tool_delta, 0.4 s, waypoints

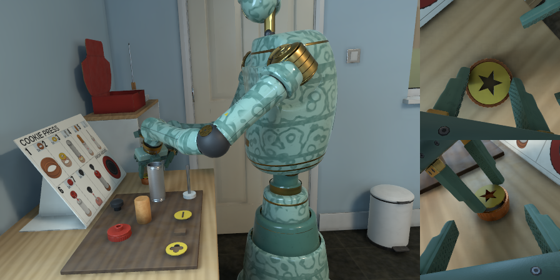R -235 380 1152, -28 46 -84, -95 2 32, 80. L -256 393 1087, -27 88 38, 82 0 58, 48. Base. Camera 431, -1 25 97, 100 5 0

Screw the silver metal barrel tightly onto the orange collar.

R500500500501500499500 L500500500500500500515 B500500500
